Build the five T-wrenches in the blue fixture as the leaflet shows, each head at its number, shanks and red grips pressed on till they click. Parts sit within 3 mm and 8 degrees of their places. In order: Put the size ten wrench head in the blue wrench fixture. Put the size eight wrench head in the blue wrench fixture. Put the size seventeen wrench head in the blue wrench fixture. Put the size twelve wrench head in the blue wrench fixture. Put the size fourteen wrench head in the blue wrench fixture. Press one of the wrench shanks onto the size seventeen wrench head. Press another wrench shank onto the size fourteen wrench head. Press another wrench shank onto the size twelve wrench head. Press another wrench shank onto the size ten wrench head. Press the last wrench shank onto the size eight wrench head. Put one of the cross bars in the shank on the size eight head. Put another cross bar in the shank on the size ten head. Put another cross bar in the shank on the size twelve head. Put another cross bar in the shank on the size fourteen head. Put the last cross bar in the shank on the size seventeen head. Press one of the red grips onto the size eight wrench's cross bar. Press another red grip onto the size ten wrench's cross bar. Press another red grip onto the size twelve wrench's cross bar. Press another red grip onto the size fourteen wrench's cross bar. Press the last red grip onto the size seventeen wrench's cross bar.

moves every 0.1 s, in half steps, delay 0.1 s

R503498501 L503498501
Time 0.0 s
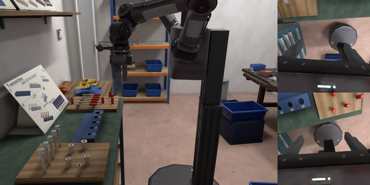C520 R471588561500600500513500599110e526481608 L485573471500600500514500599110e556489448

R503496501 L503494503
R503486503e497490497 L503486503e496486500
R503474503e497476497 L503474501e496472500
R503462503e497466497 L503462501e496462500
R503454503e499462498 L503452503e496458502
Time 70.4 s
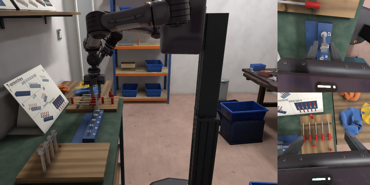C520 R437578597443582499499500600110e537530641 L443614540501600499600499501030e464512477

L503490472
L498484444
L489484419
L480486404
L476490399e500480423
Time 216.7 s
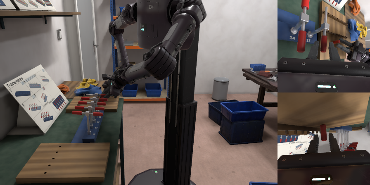C520 R444630577457545422587500451027e465526645 L454611541441565548503443582027e520543437

hold
hold
R504498500500500500473 L504500498500500500474
hold
L502498499
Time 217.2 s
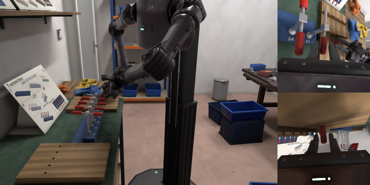C520 R444631576457545422587500451027e465527645 L453612541441565547503443582027e520544437

hold
hold
hold
hold
hold
R502472499 L504498498501500497500
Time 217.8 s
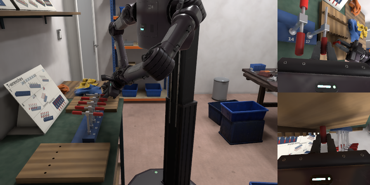C520 R444631576457545422587500451015e465527645 L453612541441565547503443582015e520543437

R499444498499500498500
R489430490501502488500 L504498498500500496500
R477430478503502477500
R464450466504504465500 L502496499498500496500
R457472460505504458500 L502496499500500496500
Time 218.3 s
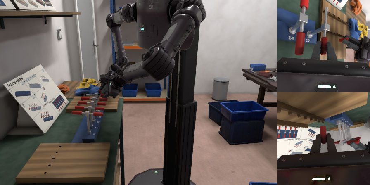C520 R440616573462552424586489450015e460506647 L453612541443567548501443582015e519543437

R455482459506504455500 Le491492500
R456484461508506455500 L504496500501500497500
R458484462508506455500 L504496500500502496500
R460484461508504455500
R458484462508504455500 L504498498499500498500
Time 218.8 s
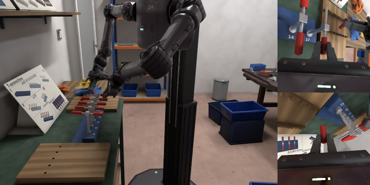C520 R427612562484568429571458444015e458500646 L453611541446569548499442582015e518542437

R461484463508506455500
R469486466508506455500
R476488467509506456500
R486492469507506457500
R494496472506506455500
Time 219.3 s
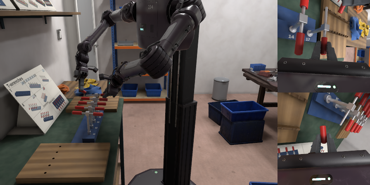C520 R417608552511574434545437437015e453514641 L454611541447570548499443582015e518542437

R500500476508504455500e463560449
R505502478508504455500e461552443
R510502478507504457500
R511504477506504460500
R512504473504504470500
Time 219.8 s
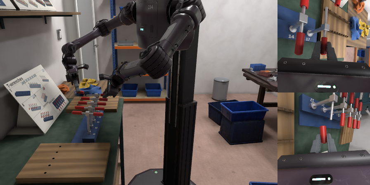C520 R417609545539567437512429431015e444528627 L454611541447570548499443582015e518542437

R514506467504502480500
R514508469502502490500
R511506477
R508504490500500500500
R503500497 L503498501
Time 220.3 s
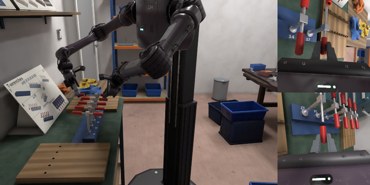C520 R419611538546563437501429429015e442532621 L454611541447570548499443582015e518542437

hold
hold
R513498500
R521498502500502500500
R522498501
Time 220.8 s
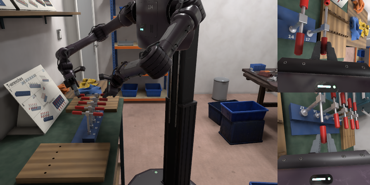C520 R420611538546563438501429429015e443532622 L453611541447570548499443582015e518542437

R522498501
R529498500
R535498499
R534498498499498498500 L497498499
R530498499 L493498499
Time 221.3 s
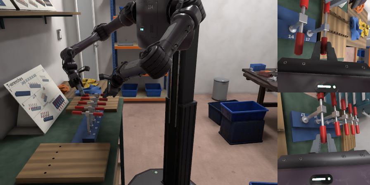C520 R427611538546563437500429429015e446531626 L453611541447570548499443582015e518542437

R524498500 L488500499
R528498498 L483498497501498502500
R529498496 L480498496
R527500496
R520500495 L488496497
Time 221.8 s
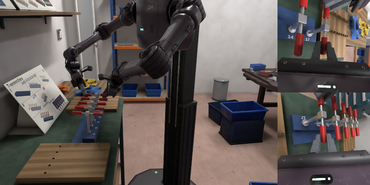C520 R429611538545564437501429430015e447530628 L453611541448570549499442582015e518542437

R512500497 L497496497
R505500497 L501496497
R499500498 L505498497
R497500499
L508498498
